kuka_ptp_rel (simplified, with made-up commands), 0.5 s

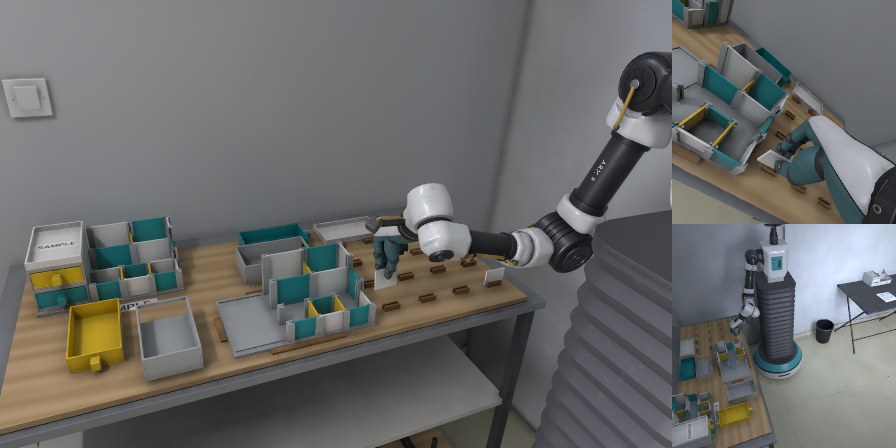R joints 3 13 105 -25 -104 80, 364 -404 131, 0 -1 -100, 5 -100 1, 0, tips 15 39 124, 24 52 126, 7 54 126, -10 43 56, -22 42 51. Torso joints 438. Base. Camera 797 409 692, -32 -84 -44, -94 35 3

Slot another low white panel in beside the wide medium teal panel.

PTP_REL {A1 21.33, A2 -3.01, A3 -29.26, A4 -3.91, A5 9.21, A6 0.32}
